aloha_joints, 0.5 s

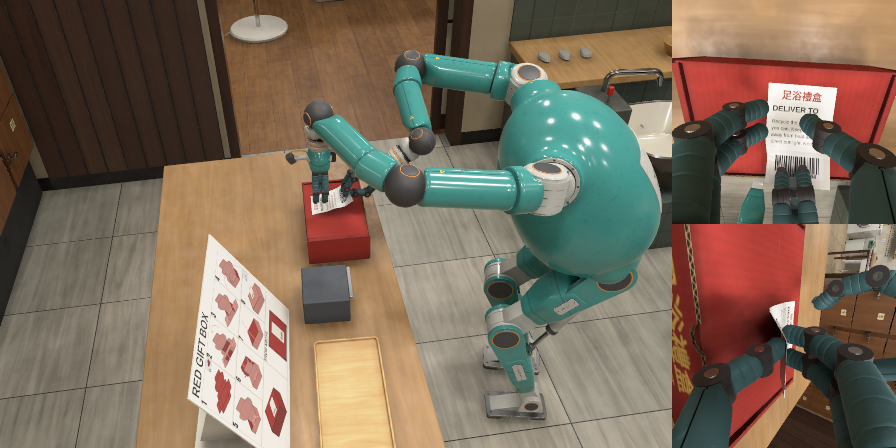R joints 122 39 -86 117 30 -78 95, 560 95 122, 80 32 -50, 46 21 86, 0, tips 0 -6 144, 12 6 146, -12 5 146. L joints 124 49 -74 69 -85 97 -29, 630 126 137, 5 1 -100, 22 -97 0, 26, tips 0 22 146, 12 -21 147, -12 -21 147. Torso joints 344. Base. Camera 367 1484 1218, 12 -75 -65, -99 -13 -4
[2.162, 0.853, -1.291, 1.202, -1.480, 1.690, -0.508, 0.21, 0.000, 0.022, 0.146, 0.012, -0.021, 0.147, -0.012, -0.021, 0.147, 2.130, 0.674, -1.498, 2.039, 0.527, -1.360, 1.654, 0.00, 0.000, -0.006, 0.144, 0.012, 0.006, 0.146, -0.012, 0.005, 0.146, 0.344, 0.000, 0.000, 0.000]

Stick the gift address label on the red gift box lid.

[2.105, 0.814, -1.308, 1.218, -1.516, 1.621, -0.472, 0.21, 0.000, 0.022, 0.146, 0.012, -0.021, 0.147, -0.012, -0.021, 0.147, 2.113, 0.667, -1.506, 2.049, 0.504, -1.371, 1.668, 0.00, 0.000, 0.014, 0.133, 0.012, -0.012, 0.136, -0.012, -0.014, 0.136, 0.344, 0.000, 0.000, 0.000]
